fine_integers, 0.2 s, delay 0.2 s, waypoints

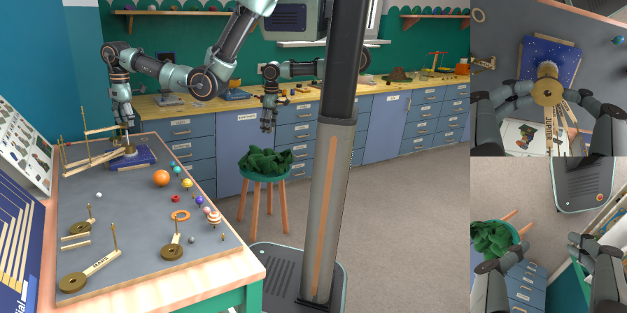R 175 -255 46, 0 -3 -100, 13 99 -3, 60, tips 0 -39 146, 12 38 146, -12 38 146. L 547 207 138, 0 0 -100, -84 54 0, 38, tips 0 28 130, 12 -28 131, -12 -28 130. Base. Camera -165 1058 477, 33 -86 -39, -93 -36 1
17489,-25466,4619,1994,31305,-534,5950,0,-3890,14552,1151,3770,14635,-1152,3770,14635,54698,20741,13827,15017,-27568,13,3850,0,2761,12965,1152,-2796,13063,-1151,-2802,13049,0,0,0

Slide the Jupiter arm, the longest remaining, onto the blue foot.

17497,-25449,4617,1994,31318,-618,5982,0,-3874,14561,1152,3826,14649,-1151,3826,14649,54711,20761,12751,15067,-27566,42,2393,0,1036,12137,1152,-1450,12584,-1151,-1559,12576,34,-23,0
